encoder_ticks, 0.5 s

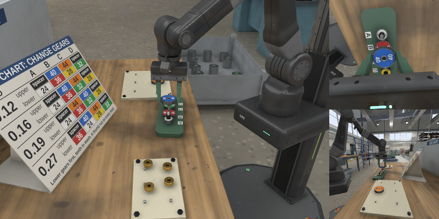R joints 3 30 93 0 57 120, 503 -93 89, 0 -1 -100, 84 -54 0, 52. Torso joints 393. Camera 924 622 529, -43 -75 -50, -87 49 0
2087,2390,3105,2044,2697,3410,52,393

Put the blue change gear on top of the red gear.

2082,2392,3108,2047,2692,3413,42,393
